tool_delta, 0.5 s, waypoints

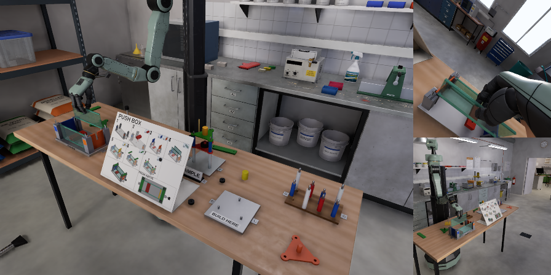R -626 555 1252, -3 100 0, -53 -2 -85, 1, tips 19 45 149, 31 66 150, 9 65 150, -13 51 67. Base. Camera 734, 1 49 87, 100 -2 0

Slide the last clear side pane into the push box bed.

R500499512500500500499t501512496i499495498m499493497r500499501 B500500500
